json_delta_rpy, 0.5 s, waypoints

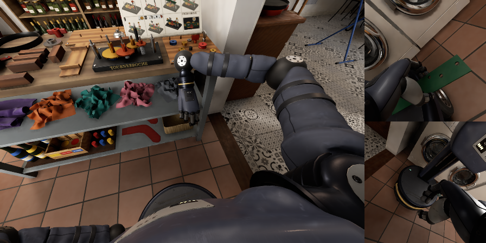R 419 -149 688, -1 2 -100, -100 9 1, 23, tips 15 28 125, 24 66 125, 6 65 125, -10 40 66, -21 39 60. L 13 284 272, -2 0 -100, 99 -17 -2, 45, tips 15 -17 125, 25 -77 125, 7 -77 125, -10 -41 57, -22 -41 52. Base. Camera 120 -20 1124, 55 -16 -82, -28 -96 0

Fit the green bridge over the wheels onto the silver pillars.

{"right": {"position": {"x": 0.1, "y": -0.2, "z": 0.0}, "thumb": {"thumb_x": 0.2, "thumb_y": -0.2, "thumb_z": 0.0}, "index": {"index_x": 0.5, "index_y": -0.3, "index_z": 0.1}, "middle": {"middle_x": 0.0, "middle_y": -0.2, "middle_z": -0.1}, "little": {"little_x": 0.5, "little_y": 0.1, "little_z": -0.5}}, "left": {"position": {"x": 0.1, "y": 0.1, "z": 10.1}, "rotation": {"roll": 0.0, "pitch": 0.1, "yaw": -0.1}, "grip": 0.32, "thumb": {"thumb_x": 4.9, "thumb_y": -46.0, "thumb_z": -18.0}, "index": {"index_x": -2.8, "index_y": 23.6, "index_z": -6.0}, "middle": {"middle_x": -1.6, "middle_y": 24.7, "middle_z": -9.2}, "ring": {"ring_x": -0.2, "ring_y": -0.2, "ring_z": -0.2}, "little": {"little_x": 0.1, "little_y": -0.9, "little_z": -0.9}}, "base": {"forward": -0.1, "left": 0.0, "turn_left": 0.0}}
